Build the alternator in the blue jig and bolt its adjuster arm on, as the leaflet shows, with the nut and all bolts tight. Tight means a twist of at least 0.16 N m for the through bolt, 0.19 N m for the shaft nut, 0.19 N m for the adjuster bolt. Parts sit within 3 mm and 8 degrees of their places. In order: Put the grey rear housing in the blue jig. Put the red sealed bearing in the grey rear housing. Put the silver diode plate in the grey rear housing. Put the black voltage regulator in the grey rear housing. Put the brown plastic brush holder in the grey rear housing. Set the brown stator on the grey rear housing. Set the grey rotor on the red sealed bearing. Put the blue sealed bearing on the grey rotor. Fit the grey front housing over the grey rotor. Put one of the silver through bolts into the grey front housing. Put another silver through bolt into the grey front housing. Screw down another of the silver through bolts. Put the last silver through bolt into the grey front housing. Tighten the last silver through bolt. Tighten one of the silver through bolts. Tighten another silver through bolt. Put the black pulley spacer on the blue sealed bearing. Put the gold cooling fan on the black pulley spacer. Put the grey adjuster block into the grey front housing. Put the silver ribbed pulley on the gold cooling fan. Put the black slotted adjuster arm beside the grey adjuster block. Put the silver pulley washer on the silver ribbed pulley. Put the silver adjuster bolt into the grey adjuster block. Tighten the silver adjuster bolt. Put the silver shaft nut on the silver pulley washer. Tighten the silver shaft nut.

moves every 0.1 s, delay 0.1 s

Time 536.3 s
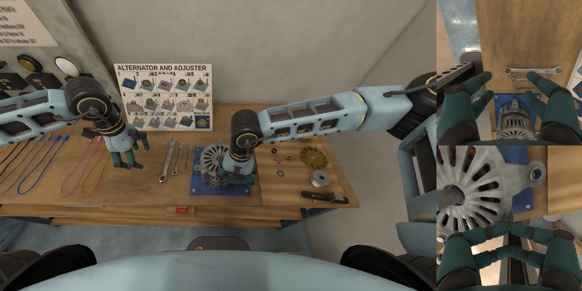C553 R515617299498600492596500473000t519492609i519508608m481505607r481495607e589541296 L437603313500600501501499600055t519535632i519464631m481465631r481535631e379543262 E500554

R499501500500512500500
hold
R500501499
hold
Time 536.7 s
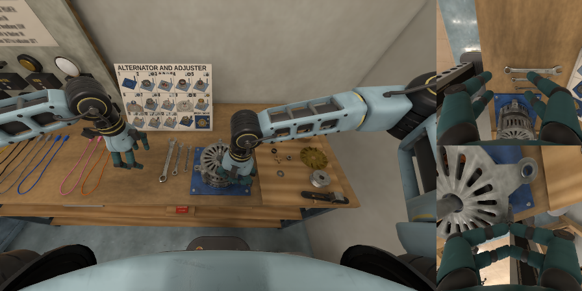C553 R514617300497600492592500461000t519492609i519508608m481505607r481495607e589541296 L437603313500600501501499600055t519535632i519464631m481465631r481535631e379543262 E500554

hold
hold
R500501499500503500500
R500501499500506500500
R499501500500511500500
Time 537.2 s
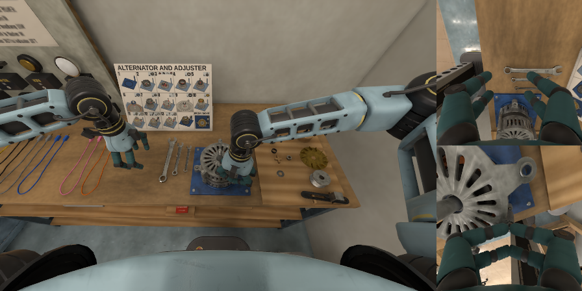C553 R514617300497600492592500460000t519492609i519509608m481505607r481495607e589541296 L437603313500600501501499600055t519535632i519464631m481465631r481535631e379543262 E500554

R499501500500514500500
R499501500500514501500
R499501500500512501500
hold
